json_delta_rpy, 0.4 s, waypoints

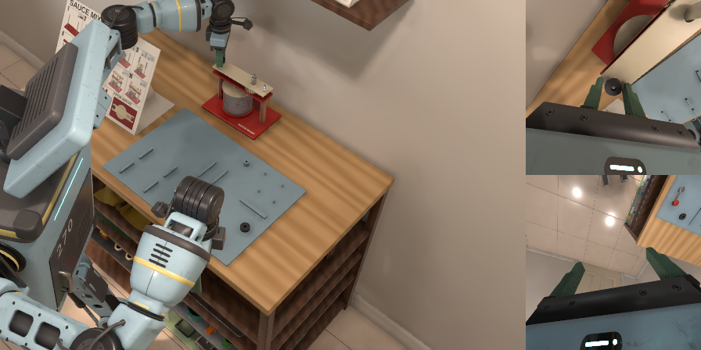R 418 -112 398, 0 1 -100, 0 100 1, 110. L 282 767 183, 0 0 -100, 2 -100 0, 35. Base. Camera 582 -729 1450, -6 63 -77, 99 15 5

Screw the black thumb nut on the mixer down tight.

{"right": {"position": {"x": -0.1, "y": 0.0, "z": 0.1}, "rotation": {"roll": -0.2, "pitch": 0.1, "yaw": 0.0}}, "left": {"position": {"x": 0.0, "y": 0.5, "z": 0.1}, "rotation": {"roll": 0.0, "pitch": 0.0, "yaw": 5.1}, "grip": 0.17}, "base": {"forward": -0.7, "left": 0.5, "turn_left": 0.0}}
